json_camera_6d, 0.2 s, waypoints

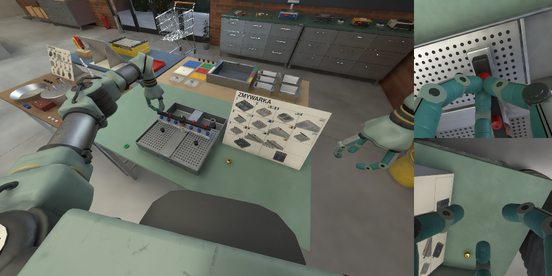R 451 56 431, 0 63 78, -66 58 -47, 48, tips 0 -32 147, 28 16 147, -28 16 147. L -262 -160 764, 1 62 78, 19 -77 61, 1, tips 0 9 145, 8 -4 145, -6 -4 144. Base. Camera 657, 0 -63 -78
{"right": {"position": [0.451, 0.056, 0.431], "rotation": [0.752, 0.514, -0.413, -0.659, 0.584, -0.474], "gripper": 0.048, "thumb": [0.000, -0.032, 0.147], "index": [0.028, 0.016, 0.147], "middle": [-0.028, 0.016, 0.147]}, "left": {"position": [-0.262, -0.160, 0.764], "rotation": [-0.982, -0.142, 0.125, 0.189, -0.768, 0.612], "gripper": 0.001, "thumb": [0.000, 0.009, 0.145], "index": [0.008, -0.004, 0.145], "middle": [-0.006, -0.004, 0.144]}, "base": [0.000, 0.000, 0.000]}

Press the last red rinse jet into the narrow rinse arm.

{"right": {"position": [0.450, 0.055, 0.432], "rotation": [0.752, 0.512, -0.414, -0.659, 0.583, -0.475], "gripper": 0.048, "thumb": [0.000, -0.032, 0.147], "index": [0.028, 0.016, 0.147], "middle": [-0.029, 0.016, 0.147]}, "left": {"position": [-0.263, -0.166, 0.757], "rotation": [-0.982, -0.143, 0.124, 0.189, -0.764, 0.617], "gripper": 0.000, "thumb": [0.000, 0.006, 0.144], "index": [0.003, -0.002, 0.143], "middle": [-0.002, -0.001, 0.142]}, "base": [0.000, 0.000, 0.000]}
